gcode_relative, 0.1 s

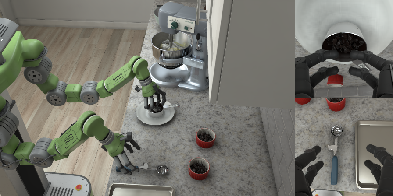R 610 -199 125, 57 5 -82, 9 -100 0, 92, tips 19 -54 146, 18 54 147, -18 54 147, -18 -54 147. L 675 190 53, 41 -19 -89, 42 91 0, 19, tips 18 18 131, 18 -18 131, -18 -18 131, -18 18 130. Camera 793 -962 1136, -11 74 -66, 99 12 -3

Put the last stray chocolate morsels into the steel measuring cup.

T1 G91 G1 X0.0 Y0.0 Z0.0 A0.0 B0.0 C0.0 S92.8
T2 G91 G1 X0.0 Y0.0 Z0.0 A0.0 B0.0 C0.0 S19.0
